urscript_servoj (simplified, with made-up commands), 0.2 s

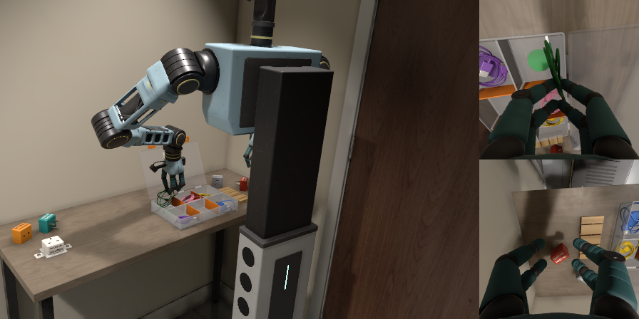R joints -7 -1 11 115 0 -108 -106, 360 -291 896, 0 0 -100, -10 99 0, 40, tips 19 -28 131, 19 28 131, -19 28 131, -19 -28 131. L joints 41 33 -82 99 40 -69 -107, 400 77 841, 16 -10 -98, 99 6 15, 0, tips 18 7 133, 19 -9 133, -19 -8 131, -19 4 131. Torso joints 836. Base. Camera -864 750 1465, 75 -58 -33, -59 -80 8
right: servoj([-0.1183, -0.0182, 0.1853, 2.0113, 0.0067, -1.8911, -1.8563])
right: rq_move(164)
right: set_thumb([0.019, -0.028, 0.131])
right: set_index([0.019, 0.028, 0.131])
right: set_middle([-0.019, 0.028, 0.131])
right: set_ring([-0.019, -0.028, 0.131])
left: servoj([0.7190, 0.5786, -1.4325, 1.7261, 0.6960, -1.2006, -1.8743])
left: rq_move(255)
left: set_thumb([0.018, 0.007, 0.133])
left: set_index([0.019, -0.009, 0.133])
left: set_middle([-0.019, -0.008, 0.131])
left: set_ring([-0.019, 0.004, 0.131])
set_torso([0.836])
set_base([0.000, 0.000, 0.0000])

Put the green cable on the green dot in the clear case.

right: set_index([0.019, 0.028, 0.132])
left: servoj([0.6795, 0.5996, -1.4443, 1.7421, 0.6686, -1.1515, -1.8574])
left: rq_move(254)
left: set_thumb([0.019, -0.002, 0.129])
left: set_index([0.019, 0.002, 0.128])
left: set_middle([-0.019, -0.001, 0.128])
left: set_ring([-0.019, -0.005, 0.127])
set_base([0.000, 0.000, -0.0001])
